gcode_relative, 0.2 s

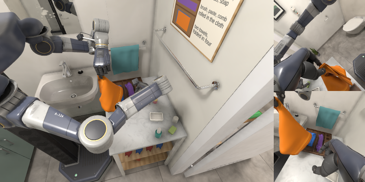R 529 -79 287, -40 1 -91, 14 99 -5, 29, tips 15 16 124, 15 77 125, 7 43 73, -10 40 65, -21 39 58. L 365 10 404, -2 -6 -100, 20 98 -7, 0, tips 20 -35 125, 17 -53 126, 7 -45 63, -10 -43 56, -22 -42 51. Base. Camera 429 -530 850, 15 66 -74, 97 -23 -1

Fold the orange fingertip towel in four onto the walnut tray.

T1 G91 G1 X-1.5 Y-0.3 Z1.5 A0.6 B1.2 C-4.8 S32.2
T1 M100 (thumb) -0.5 -3.8 0.4
T1 M100 (index) -0.4 2.9 0.4
T1 M100 (middle) 0.0 0.1 1.2
T1 M100 (ring) 0.0 -0.5 1.5
T2 G91 G1 X4.9 Y10.7 Z1.1 A0.1 B-0.1 C6.4 S0.0
